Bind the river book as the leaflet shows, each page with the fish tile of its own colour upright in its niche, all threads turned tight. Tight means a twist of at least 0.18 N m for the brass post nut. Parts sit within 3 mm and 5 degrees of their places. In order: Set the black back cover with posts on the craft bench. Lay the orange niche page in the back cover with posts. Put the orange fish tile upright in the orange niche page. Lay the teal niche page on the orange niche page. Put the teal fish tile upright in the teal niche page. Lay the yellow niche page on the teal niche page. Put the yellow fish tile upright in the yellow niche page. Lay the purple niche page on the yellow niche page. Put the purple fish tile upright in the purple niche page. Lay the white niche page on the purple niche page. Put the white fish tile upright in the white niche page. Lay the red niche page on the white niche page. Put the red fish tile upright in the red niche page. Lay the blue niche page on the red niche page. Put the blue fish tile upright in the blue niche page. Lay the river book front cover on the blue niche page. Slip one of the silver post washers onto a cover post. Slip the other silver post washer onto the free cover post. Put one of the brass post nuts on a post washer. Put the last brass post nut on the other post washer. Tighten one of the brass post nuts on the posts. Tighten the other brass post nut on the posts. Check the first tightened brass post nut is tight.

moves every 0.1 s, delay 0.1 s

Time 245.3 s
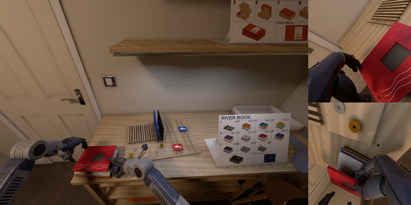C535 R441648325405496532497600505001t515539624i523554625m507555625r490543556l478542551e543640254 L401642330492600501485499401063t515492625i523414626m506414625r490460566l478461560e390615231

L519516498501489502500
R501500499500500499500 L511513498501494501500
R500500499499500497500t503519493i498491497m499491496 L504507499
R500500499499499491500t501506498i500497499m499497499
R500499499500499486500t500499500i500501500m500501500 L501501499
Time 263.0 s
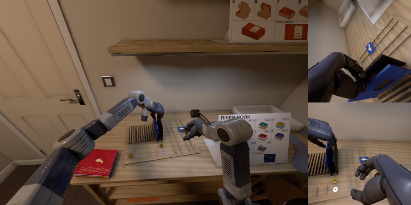C535 R537608335453588510533507594028t515525625i524569625m506568625r490541566l479539560e571631276 L503624383494594533401499484008t515465624i524442626m506442625r490460566l479461560e432584304

hold
hold
hold
hold
L498499499
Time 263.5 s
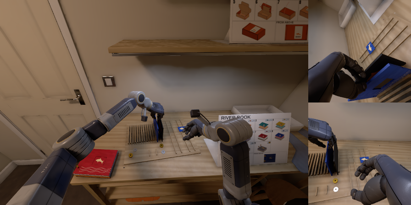C535 R538608335453587510534507594028t515525625i524569625m506568625r490541566l479539560e572631276 L503624383494594533401500484008t515465624i524442626m506442625r490460566l479461560e432584304

hold
hold
hold
L498510504
L497520508
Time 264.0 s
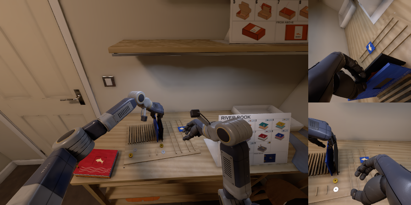C535 R538608335453587510534507594028t515525625i524569625m506568625r490541566l479539560e572631276 L503624383494594534401500484008t515465624i524442626m506442625r490460566l479461560e433585304

L497518507
L497510503
L498504500
hold
hold
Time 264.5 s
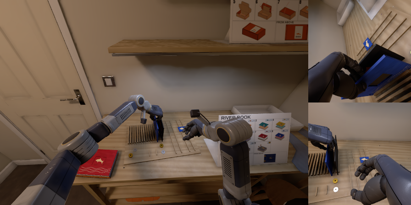C535 R538608335453587510534507594028t515525625i524569625m506568625r490541566l479539560e572631276 L502631386494594533401500484008t515465624i524442626m506442625r490460566l479461560e435587304

Lt500496500i500505500m500504500
Lt500495500i500506500
Li500507499m500505500
Lt500498499i499503499m500501500
Lt501491497i499505498m500503498r500500499l500500499
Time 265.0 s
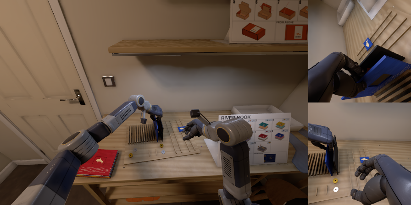C535 R538608335453587510534507594028t515525625i524569625m506568625r490541566l479539560e572631276 L502631386494594533401500484003t515464625i524446626m506445626r490460566l479461560e435587304

Lt502484494i498507497m500505497r500500497l500500497
Lt502480492i498510496m499507496l501500497
Lr500500497
Lm499508496r500500497l501499497
Li497510496
Lr500500497
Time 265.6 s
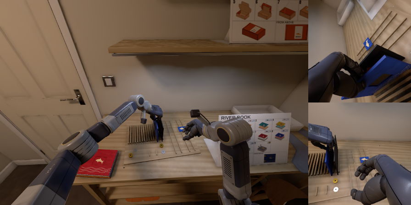C535 R538608335453587510534507594028t515525625i524569625m506568625r490541566l479539560e572631276 L502631386494594533401500484001t515462624i525446626m506446625r490460561l479460555e435587304

Lr500500497l500500498
hold
Lr500499497l500500498
L499498498
hold
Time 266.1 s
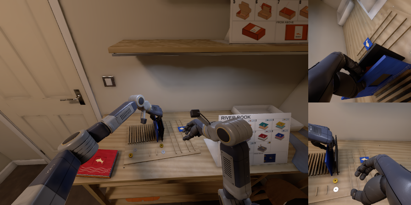C535 R538608335453587510534507594028t515525625i524569625m506568625r490541566l479539560e572631276 L502631386494594533401500484001t515462624i524446626m506446625r490459558l479460552e435587304

Lr499499499l500499499
hold
hold
R490497502500501502500 L500483498t502482493i497511496r500498499l500499499
R480496504500502504500 L501467495498501499500e499481505
R476495505501503505500 L502460488492501498500
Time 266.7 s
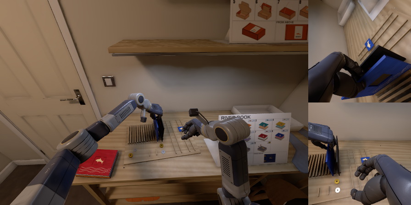C535 R533607336450586511535508593028t515525625i524569625m506568625r490541566l479539560e570630278 L502624385495595532401500485001t515462624i524446626m506445625r490457556l478458551e434583305

R477495505501503506500e495497508 L501461481486499498500
R477495505500503506500e496497508 L499465479483498497500
R478495505501503505500 L495471480482496497500
R477496505501503505500 L488480484483493496500
R477496505501503505500 L480488488485490496500
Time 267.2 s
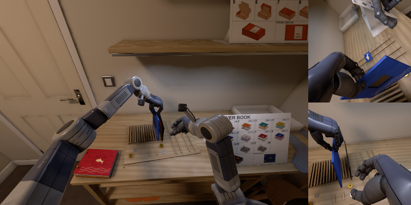C535 R521605340442580515539511591028t515525625i524569625m506568625r490541566l479539560e567629282 L500608375500600503402501478001t515462624i524446626m506445625r490457556l478458551e434574307

R476495505501503505500 L473494492487487497500
R476495505500503506500 L471498494488486497500
R477495505501503506500 L470501495489485496500
R478495505501503505500 L470502496489485496500
R478495505501502505500 L469502496489485497500e481504494
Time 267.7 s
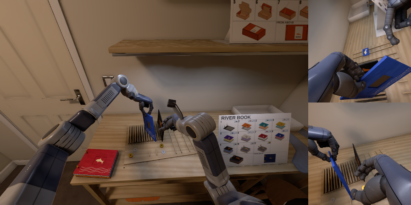C535 R508602344435574519543515589028t515525625i524569625m506568625r490541566l479539560e561628286 L485607371510598481412500453001t515462624i524446626m506445625r490457556l478458551e424577304

R478496505501503505500 L470501496489485497500e481502493
R478496505500503505500 L470502496489485497500e482502493
R477495505501503506500 L470502495489485497500
R478495505501503506500 L469502495489485497500
R478496505501503506500 L469501496489485497500
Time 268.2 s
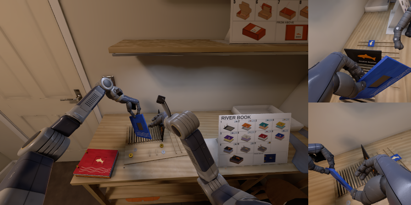C535 R495600347429567523546518587028t515525625i524569625m506568625r490541566l479539560e556626290 L469608369524591466429492430001t515462624i524446626m506445625r490457556l478458551e413579298

R478496505501503505500 L470502496489486497500
R479496504501502505500e492495507 L471502495489486497500
R488497502 L470502495489485497500
R497498500500501501500 L472502495490486497500
L484500496494492498500
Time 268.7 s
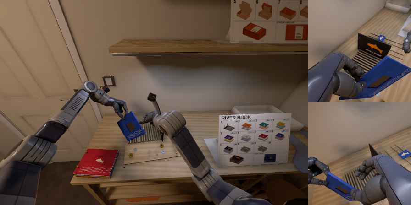C535 R487598350426562527548521585028t515525625i524569625m506568625r490541566l479539560e552624292 L453609366540581457450480416001t515462624i524446626m506446625r490457556l478458551e405582293

L496499498
L501499499
L502499499500500500500
hold
R498502499500500501500t500504500i500496500m500496500
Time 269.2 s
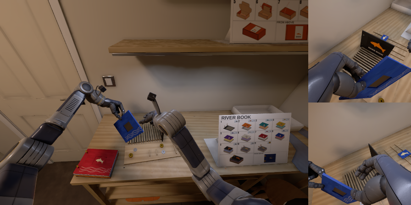C535 R487598350426562527548521585028t515525625i524569625m506568625r490541566l479539560e552624292 L452609366542580457452479415001t515462624i524446626m506446625r490457556l478458551e404582292

R487512500502502504500t500507498i500497499m500497499
R477521502503504506500t500503500i500497500m500497500
R476520503502503505500t500507498i500497499m500497499r500500499l500500499
R482514503501502503500t501513497i499493499m500494498r500500497l500500497
R491507502t500502500i500499500m500499500r500499500l500499500
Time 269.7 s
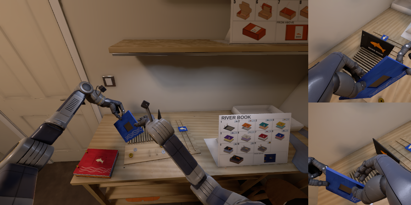C535 R477606352423556532550522584013t515535623i523563625m506563624r490541565l479539559e550629286 L452609366542580457452479415001t515462624i524446626m506446625r490457556l478458551e404582293

Rt500494502m500502501r500500501l500500501
Rt499491502r500500502
Rt500500501i500497501m500497501
Rt500505500
Ri500495500m500495500
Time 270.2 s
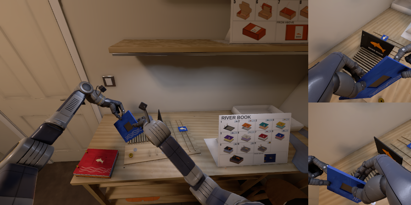C535 R476607352423555532550522583013t515533624i523561626m506561626r490540566l479539560e549629286 L452609366542580457452479415001t515462624i524446626m506446625r490457556l478458551e404582293

Rt500505500i500493500m500494500
Rt500504500i500494500m500494500
Rt500504500i500494500m500494500
Rt499500500m500494500
Rt501509497i499494498m500496498r500500499l500500499
